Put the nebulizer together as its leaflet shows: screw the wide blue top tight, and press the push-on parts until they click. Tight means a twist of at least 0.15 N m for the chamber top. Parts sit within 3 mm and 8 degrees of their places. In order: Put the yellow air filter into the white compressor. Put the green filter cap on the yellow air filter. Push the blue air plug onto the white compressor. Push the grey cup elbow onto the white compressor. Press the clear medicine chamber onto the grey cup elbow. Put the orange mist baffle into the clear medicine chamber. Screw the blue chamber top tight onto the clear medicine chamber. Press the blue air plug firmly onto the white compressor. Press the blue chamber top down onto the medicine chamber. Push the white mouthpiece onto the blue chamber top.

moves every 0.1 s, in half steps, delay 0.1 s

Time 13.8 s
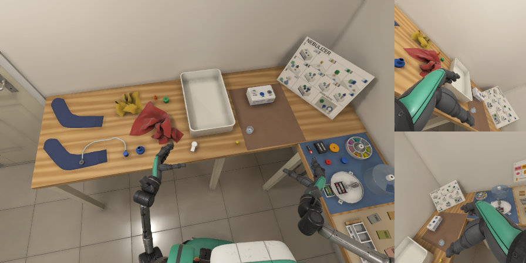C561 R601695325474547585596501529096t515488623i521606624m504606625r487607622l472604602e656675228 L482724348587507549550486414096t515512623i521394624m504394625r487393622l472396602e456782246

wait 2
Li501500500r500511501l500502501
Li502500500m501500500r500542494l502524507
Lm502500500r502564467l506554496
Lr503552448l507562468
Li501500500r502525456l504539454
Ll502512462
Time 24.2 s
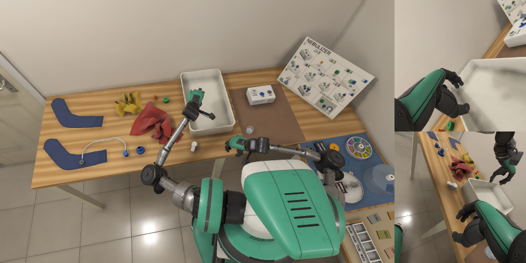C561 R553764373500600499421500562033t515523624i523571626m506570625r490540566l479539560e656735348 L508747441498590543472541413048t515485624i523422625m507422625r490460566l479461560e458747335

B534490501
B530490501
B526491500
B523493500
B519495500
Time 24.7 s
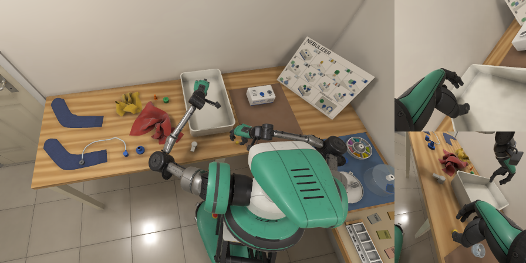C561 R560764387500600499421500562033t515523624i523571626m506570625r490540566l479539560e662735363 L515747455498590543473541413048t515485624i523422625m507422625r490460566l479461560e464747349

B514496501
B510497501
B506498500
hold
hold
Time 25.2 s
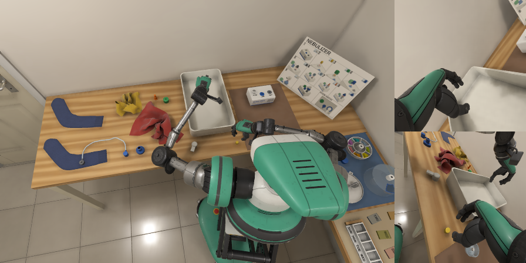C561 R562765392500600499421500561033t515523624i523571626m506570625r490540566l479539560e664735368 L517747460498590543473541413048t515485624i523422625m507422625r490460566l479461560e466747354

hold
hold
hold
hold
hold
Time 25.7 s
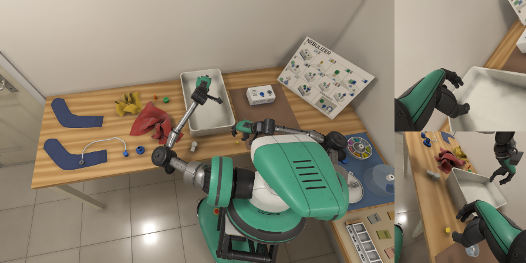C561 R562764392500600499421500561033t515523624i523571626m506570625r490540566l479539560e664735367 L516747460498590543473541413048t515485624i523422625m507422625r490460566l479461560e466747354

hold
R502506498
R503512495502498500500
R504526497
R502536500
R502548500
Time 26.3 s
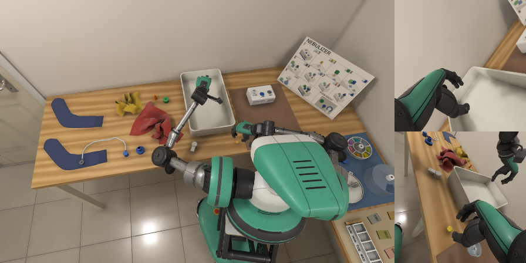C561 R562769391500600500421500561033t515523624i523571626m506570625r490540566l479539560e665737366 L516747460498590543473541413048t515485624i523422625m507422625r490460566l479461560e466747354

R502550500t500503500i500497500m500497500
R500544500t500509499i500495499m500496499r500500499l500500499
R500530500t500502500i500497500m500498500l499500500
R500516498l500500501
Ri500501500l500500501
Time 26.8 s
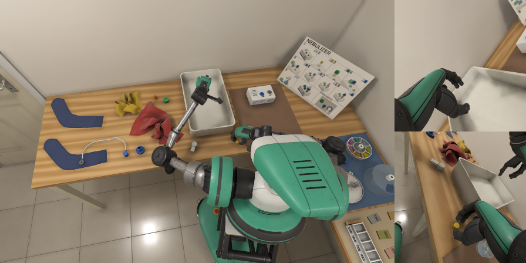C561 R562779391500600500421500561026t515527624i523567626m506568625r490540566l478539560e666742364 L516747460498590543473541413048t515485624i523422625m507422625r490460566l479461560e466747354

Rl501500500
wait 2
Rr500500501
R500500500t500505500i500496500m500495500
R498502500
Rt500505500i500496500m500495500
Rt500504500i500495500m500495500
Rt500504500m500495500
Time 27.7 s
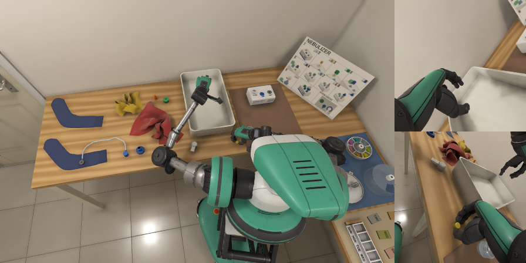C561 R562779391500600500421500561018t515531624i523564625m506563625r490540566l479539560e665742364 L516747460498590543473541413048t515485624i523422625m507422625r490460566l479461560e466747354

Rt500504500i500495500m500495500
Rt500504500i500495500m500495500
Rt500499500i500497500m501500500
R500490500t500506498i500498499m500498498r500500499
R500472500t501512496i499497498m500496497r500500497l500500498
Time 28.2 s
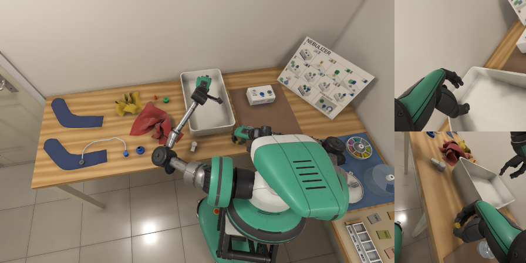C561 R562779391500600500421500561012t515532625i524559626m506558626r490540566l479539560e665742364 L516747460498590543473541413048t515485624i523422625m507422625r490460566l479461560e466747354

R498452509500502500500t501516495i499495498m499493497
R491438526500506500500i499494498r500500497l501500497
R496426544500510500500r500500497e482458524
R513416557498516500500i498492497r500500497l501501497
R534418571500520500500t501512496r500500497
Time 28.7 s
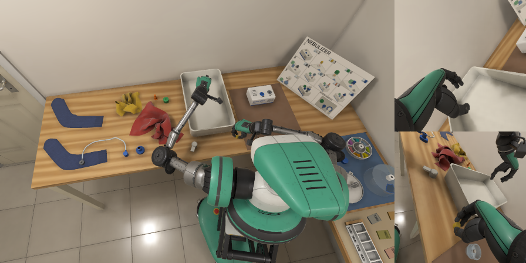C561 R561765398500600500424500565008t515535624i524560625m506557625r490540562l479539556e663733369 L516747460498590543473541413048t515485624i523422625m507422625r490460566l479461560e466747354

R549432584500520500500
R554450598500520500500r500501497l500500498
R550466611500520500500
R545478618500520500500
R544486620502520500500r500501498l500501498e482478512
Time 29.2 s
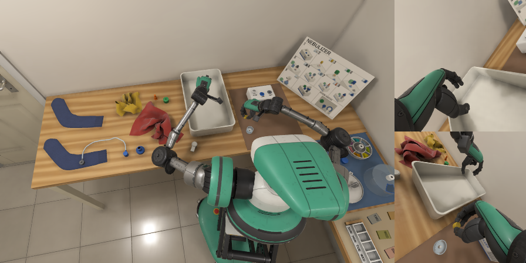C561 R574750422500600499437500578008t515535624i523559625m506557625r490540558l479540553e663727370 L516746460498590543473541413048t515485624i523422625m507422625r490460566l479461560e466747354

R544494620502522500500e476480513
R544502620502522500500e469484516
R541512616502520500500r499501499l500501499e460490516
R537518609502518500500e456492517
R532520592502516500500e456492515
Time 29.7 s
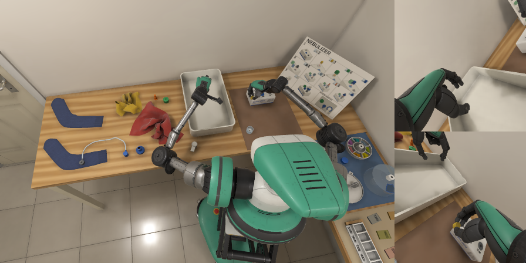C561 R585750453500600499452501588008t515535624i523559625m506557625r490541556l478541551e654722374 L516746460498590543473541413048t515485624i523422625m507422625r490460566l479461560e466747354

R527528574502514500500m500495498r500502499e460498512
R520526559504510499500
R514526542504508499500
R507520525502506500500
R502510512
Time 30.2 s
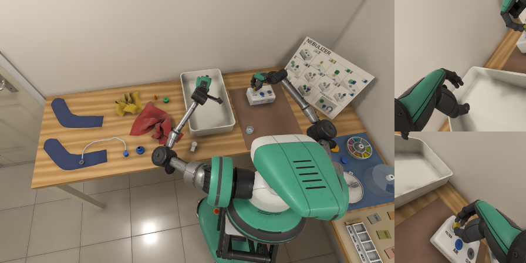C561 R591757469500600499461500592008t515535624i523559625m506557625r490543555l478542551e645722376 L516747460498590543473541413048t515485624i523422625m507422625r490460566l479461560e466747354

hold
hold
hold
R504506497504500501500
R507514495
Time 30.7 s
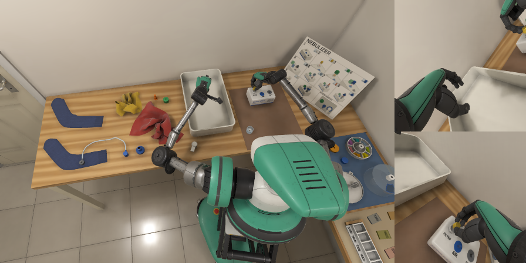C561 R591758470500600501462499592008t515535624i523559625m506557625r490543555l478542551e646723376 L516747460498590543473541413048t515485624i523422625m507422625r490460566l479461560e466747354

R505518495502500502500
R502516498
R500514498
R500512498
hold
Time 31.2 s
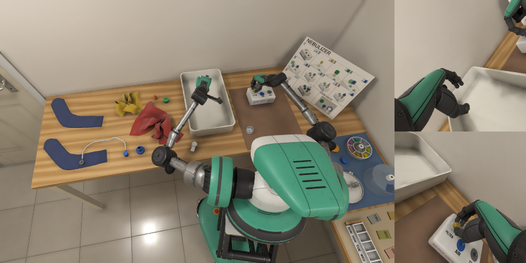C561 R592762469499600502462498592008t515535624i523559625m506557625r490543555l478542551e648726375 L516747460498590543473541413048t515485624i523422625m507422625r490460566l479461560e466747354

R500506500
hold
hold
R500510500t501515495i499492497m500494497
R500516500t501516494i499491497m500493497
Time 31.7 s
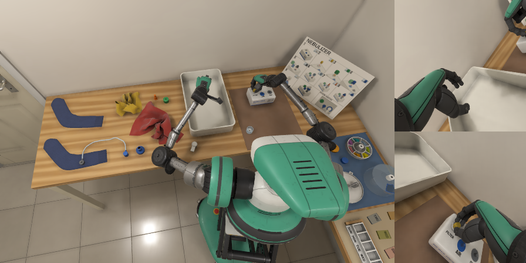C561 R592762469499600502462497592008t515535624i524559625m506557625r490543555l478542551e648726375 L516746460498590543473541413048t515485624i523422625m507422625r490460566l479461560e466747354

R500520500t502517494
R500522498i498491497
hold
hold
R498518500
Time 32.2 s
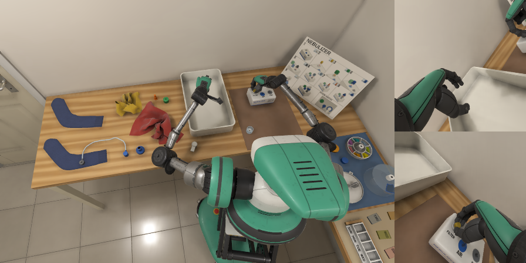C561 R593763469499600503462497592008t515535624i524558625m506557624r490543555l478542551e648727375 L517746459498590543473541413048t515485624i523422625m507422625r490460566l479461560e466747354

hold
R496516501 L496500503500498500500
R496508501t502518494i498491497 L478500504496488499500
R496498501t502514495i499493497m500495498 L456498506489476498500
R494496501t501505498i500498499m500498499 L430500507485462497500
Rt500499500i500501500m500500499 L414502507483452497500
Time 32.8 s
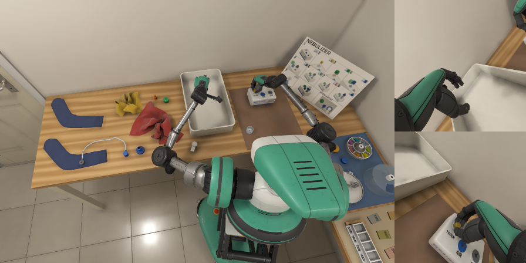C561 R593763469499600502462498592008t515534624i524558625m506557625r490543555l478542551e648726375 L510746460494592538483537409048t515485624i523422625m507422625r490460566l479461560e466746355

R496496499t500499500i500502500m500502500 L401506505481444496500
Rt500499500i500502500m500503500 L397510506480442492500
R498496498t500499500i500503500m500503500 L395518506482440489500
R498492498t500495500i500506500m500507500r500499501l500499501 L393524506484440489500
R500476500502500500500m500507501r500499502 L395530506483440487500
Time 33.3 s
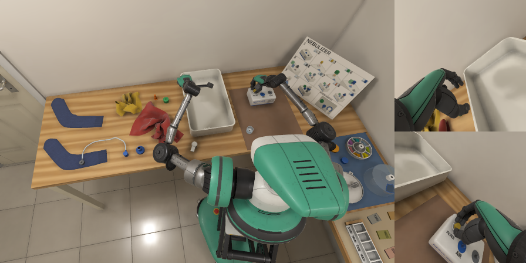C561 R592762469499600502462498592014t515531624i524561625m505560624r490543555l478542551e648726375 L484750461488598517533520408048t515485624i523422625m507422625r490460566l479461560e469744359

R506458497504502499500t500497500i500503501m501504501r500498506l501498505 L399532505485442485500
R525442491506506501500t500494500i500506501m501506501r500499504l501499504 L409536505489446486500
R548432483510510500500t501492500i500508500m501508500r500498507e559478487 L421536503491452487500
R578434473514512499500i500507500r500499505l501499503e586484471 L441532501494462489500
R603446464516514501500r500499505e602494458 L460524502497472493500
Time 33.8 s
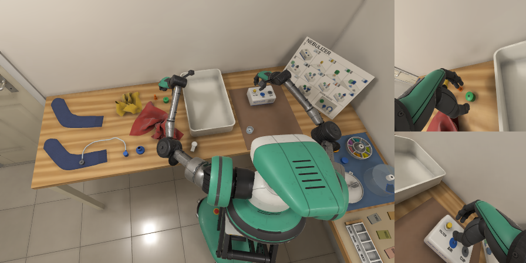C561 R598749467500600508466492594034t515522624i524571625m507571625r490540563l479540555e659722372 L461759462497600501573503432048t515485624i523422625m507422625r490460566l479461560e473743365

R618460459516516501500r500500502l500499503e607504443 L480512500499484496500
R624472456516516499500e603508433 L494506499
R626484455516514499500e597510424
R626490457518514497500l500501501e590508417
R626498457518514497500
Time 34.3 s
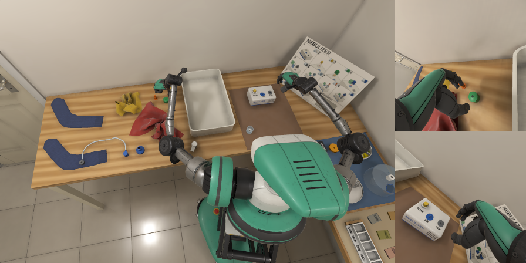C561 R629741457502597524479477595039t515520624i524573625m507574625r490540566l478539559e685723354 L457762462500600500580500439048t515485624i523422625m507422625r490460566l479461560e474742366

R626502457516514497500
R618508459514514497500
R607514463514514497500
R588518469512512498500
R573520476509510496500
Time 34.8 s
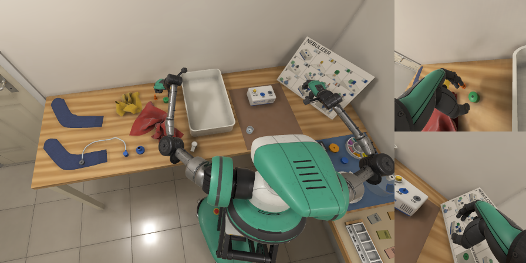C561 R660742447509592538490463592039t515520624i524573625m507574625r490540566l478539560e700724331 L457762462500600500579500439048t515485624i523422625m507422625r490460566l479461560e474742366

R556520483507506497500
R538518486506504499500
R521512492504504499500
hold
hold
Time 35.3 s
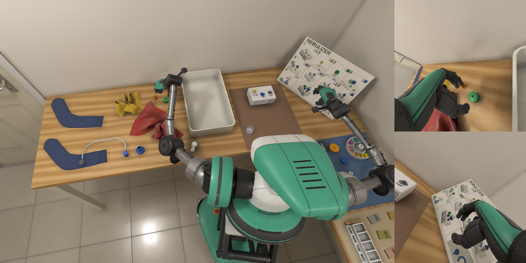C561 R671746443512590543494458590039t515520624i524573625m507574625r490540566l478539560e702724323 L457762462500600500579500439048t515485624i523422625m507422625r490460566l479461560e474742366

hold
L499504504
L499512506
L499522506
L500532502
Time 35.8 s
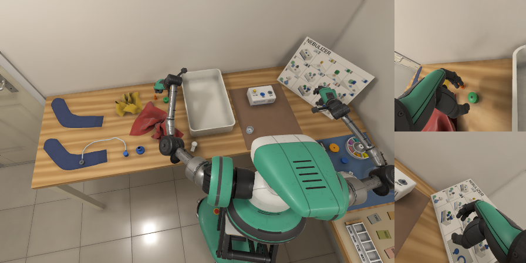C561 R671747443512590542494458591039t515520624i524573625m507574625r490540566l478539560e702724323 L457764463500600500579500439048t515485624i523422625m507422625r490460566l479461560e475743366

L500540500
L500542500e496510489
L498542500
L498542498t500498500i500502500m500502500
L502536500t500494500i500503500r500500499
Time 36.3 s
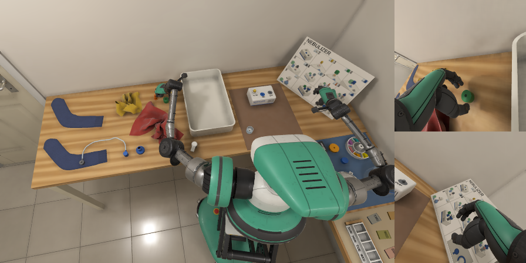C561 R671746443512590542494458591039t515520624i524573625m507574625r490540566l478539560e702724323 L457775463500600500579500439047t515485624i523422625m507422625r490460566l479461560e474746364

L502526500t500498500i500501500
L500512500
hold
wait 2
L500500500
Lt500498500i500503500m500502500
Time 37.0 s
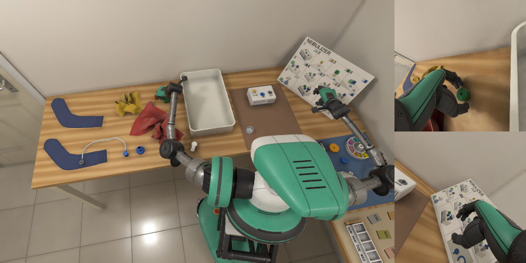C561 R671747443512590542494458591039t515520624i524573625m507574625r490540566l478539560e702724323 L457779463500600500579500439044t515482624i523424625m506424625r490460566l479461560e475747364

L500502498t500496500i500505500m500505500
L500504498t500496500i500505500
Lt500496500i500505500m500505500
Lt500496500i500505500m500505500
Lt500496500i500505500
Lt500496500i500505500m500505500
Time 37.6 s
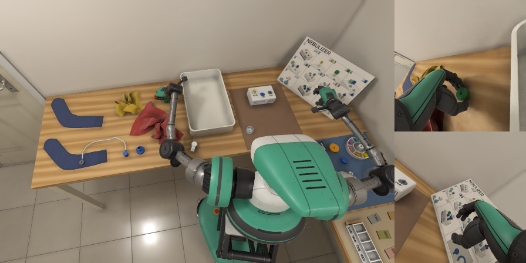C561 R671747443512590542494458591039t515520624i524573625m507574625r490540566l478539560e702724323 L457779463500600500579500439031t515477624i523431626m506431625r490460566l479461560e475747363

Lt500499500i500501500m499500500
L500496500t500493499i500503499m500502499l500500499
L500478500t501486497i499506498m500505498r500500497l501500497
L502456500502502500500t501482495i499509497m500508497
L512432498509506504500r500500497
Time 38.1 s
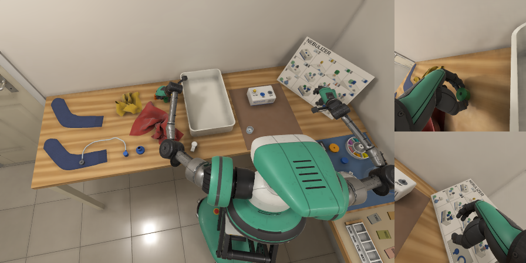C561 R671747443512590542494458591039t515520624i524573625m507574625r490540566l478539560e702724323 L457775463500600501579500439027t515475624i524433625m506433625r490460564l479461557e474746364

L530420496516512507500t501483495i499510497m500509497r500500497l501499497
L563418498522516510500i499510498
L594424500527518511500r500500497
L616438502529520511500r500499497l500500498
L627452502528522509500e505514495
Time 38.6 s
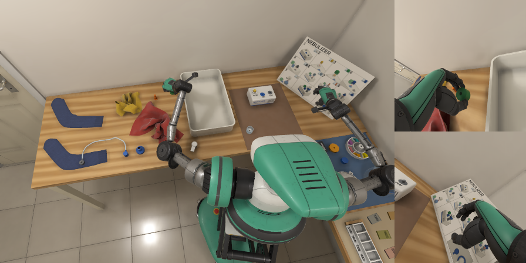C561 R671746443512590542494458591039t515520624i524573625m507574625r490540566l478539560e702724323 L475755464493597522569521431026t515475624i524434626m507433625r490460560l479460554e472747361

L631464501530522506500t502483496r500499497l500500498
L631472501529522504500
L631480503527522501500
L633484505522522500500r500499499l500499499
L633488505514522497500e544516528
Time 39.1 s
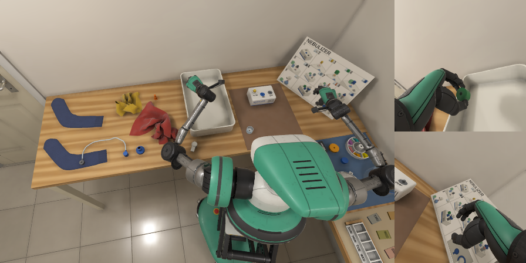C561 R671747443512590542494458591039t515520624i524573625m507574625r490540566l478539560e702724323 L510748465496589546554541426026t515475624i524434625m507433625r490459557l479460552e478753363

L632490507504522497500e552508539
L630494509493522497500r499499499l500499499e566500548
L633498511485522499500e578494554
L633498511478522500500e587482559
L633502511470520502500e597472559
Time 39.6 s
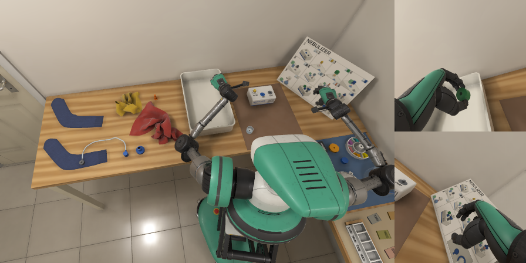C561 R671747443512590542494458591039t515520624i524573625m507574625r490540566l478539560e702724323 L545747467505592539539534414026t515475624i524434625m507433625r490458556l478458551e497753375

L633506513468520504500e602462554
L633510511469520506500
L624514511471520508500
L614516510475518507500
L598520510479516506500
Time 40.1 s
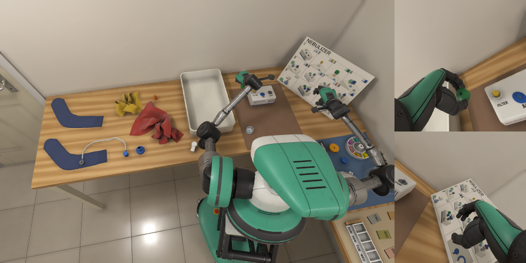C561 R671747443512590542494458591039t515520624i524573625m507574625r490540566l478539560e702724323 L578750468504599511521510403026t515475624i524434625m507433625r490458556l478458550e524741386

L581522507483514505500
L558522505487510505500
L540518505491506504500e535470503
L521512504e513480504
L505504503500502500500e500494502
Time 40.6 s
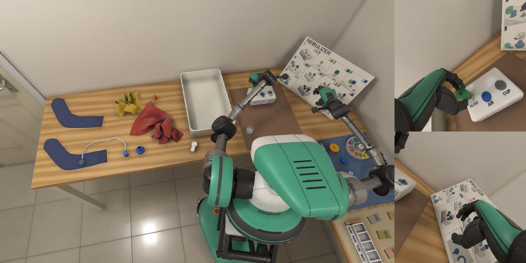C561 R671747443512590542494458591039t515520624i524573625m507574625r490540566l478539560e702724323 L593755469500600500513500401026t515475624i524434625m507433625r490458556l478458550e538733387

hold
hold
L498506498502500498500
L496512499503500495500
L494514499
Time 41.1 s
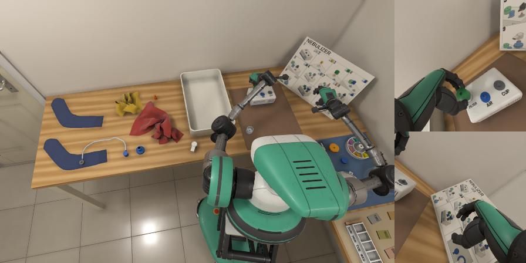C561 R671747443512590542494458591039t515520624i524573625m507574625r490540566l478539560e702724323 L593757469501600501512501401026t515475624i524434625m507433625r490458556l478458550e536735387

L496512501
L500512500
L502512500
L502512500
L500512500
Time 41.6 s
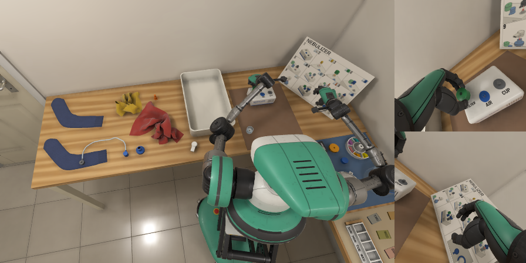C561 R671747443512590542494458591039t515520624i524573625m507574625r490540566l478539560e702724323 L592760469502600501512501401026t515475624i524434625m507433625r490458556l478458550e535737387

L500514498
L498512498t503482495i498509497m499507498r500499500
hold
L500502500
hold
